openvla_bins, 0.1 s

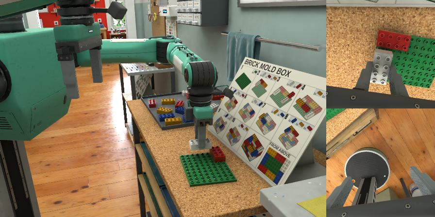R -160 -51 602, 5 94 34, -18 34 -92, 110. L 112 99 881, 4 94 34, 12 33 -94, 30. Base. Camera 451, -5 -94 -33

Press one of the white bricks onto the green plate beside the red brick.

128 128 128 128 128 128 255 128 132 129 128 128 129 0 128 128 128
